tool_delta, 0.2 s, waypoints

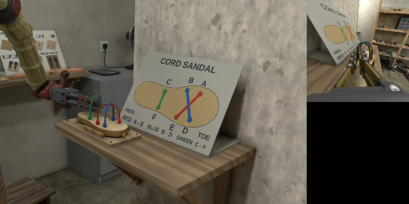R -189 325 1113, 87 8 -48, -46 -15 -87, 4. Camera 407, 1 26 96, 100 -4 0

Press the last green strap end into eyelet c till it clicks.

R498502500500500500496
